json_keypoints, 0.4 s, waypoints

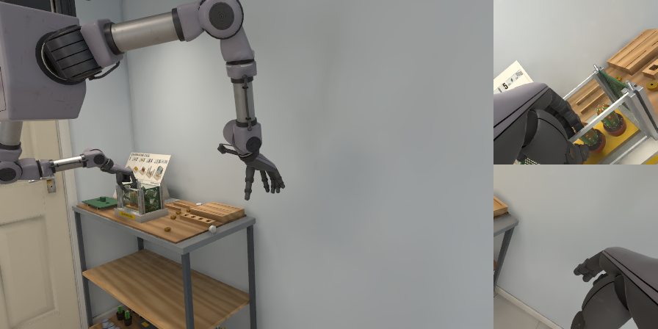R 487 -386 218, 0 0 -100, 100 0 0, 96, tips 15 -12 123, 26 105 124, 5 106 125, -16 106 122, -40 102 103. L 437 368 148, 17 -1 -98, -98 7 -17, 14, tips 15 -32 124, 22 -62 126, 5 -61 125, -12 -42 60, -27 -39 54. Base. Camera -273 -1008 453, 74 65 -14, 66 -75 -4
{"right": {"points": [487.0, -386.4, 338.4, 429.0, -386.3, 218.4, 545.0, -386.4, 218.4], "thumb": [15.0, -12.0, 123.1], "index": [25.9, 105.4, 124.4], "middle": [5.0, 106.3, 125.3], "ring": [-16.1, 106.2, 121.7], "little": [-39.7, 102.0, 103.2]}, "left": {"points": [416.5, 369.8, 266.2, 420.6, 369.3, 145.1, 454.1, 366.9, 151.1], "thumb": [15.1, -32.4, 124.0], "index": [21.8, -62.0, 125.6], "middle": [5.0, -60.8, 124.7], "ring": [-11.6, -41.8, 60.2], "little": [-27.4, -38.9, 54.1]}, "base": [0.0, 0.0, 0.000]}

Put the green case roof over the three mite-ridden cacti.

{"left": {"points": [416.5, 369.8, 280.3, 420.3, 369.3, 159.1, 454.5, 366.9, 165.2], "thumb": [15.1, -31.2, 124.0], "index": [22.2, -62.5, 125.6], "middle": [5.0, -61.3, 124.8], "ring": [-11.5, -40.5, 65.5], "little": [-27.3, -37.6, 59.6]}, "base": [0.1, -0.2, 0.000]}
